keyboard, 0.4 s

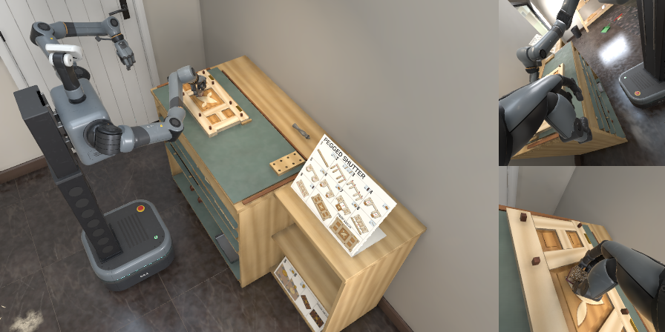R -277 1389 1709, 4 100 -1, 35 -1 94, 24, tips 17 26 123, 25 67 125, 6 67 124, -14 43 56. L -656 1290 1798, 0 100 0, -66 0 75, 20, tips 17 -21 107, 26 -72 109, 6 -44 75, -13 -40 67. Base. Camera 2294, 0 76 65, 100 0 0

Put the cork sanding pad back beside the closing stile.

R> d80 r12 s30 j1 x15 L> x1
